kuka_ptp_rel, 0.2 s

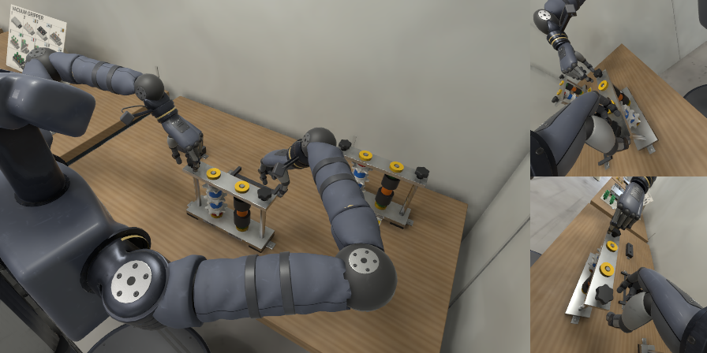R joints 109 53 -103 103 126 -60 -42, 488 -153 217, 0 1 -100, 10 99 0, 27, tips 16 18 124, 15 76 126, 6 44 74, -10 40 66, -22 39 60. L joints 109 53 -99 125 110 -52 -12, 397 83 216, 1 0 -100, -16 99 0, 26, tips 15 -19 124, 15 -76 125, 6 -43 74, -10 -40 66, -21 -39 59. Torso joints 646. Camera -30 -520 849, 58 44 -69, 64 -77 4

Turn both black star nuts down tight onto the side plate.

R: PTP_REL {A1 1.54, A2 -0.74, A3 -0.85, A4 5.11, A5 -1.79, A6 3.12, A7 5.49}
R: GRIP(25.9)
R: SET_index({index_x 0.3, index_y 1.8, index_z 0.5})
L: PTP_REL {A1 -1.04, A2 -4.60, A3 0.33, A4 -5.72, A5 0.67, A6 0.03, A7 -1.45}
L: GRIP(24.9)
L: SET_index({index_x -1.1, index_y -2.6, index_z 0.1})
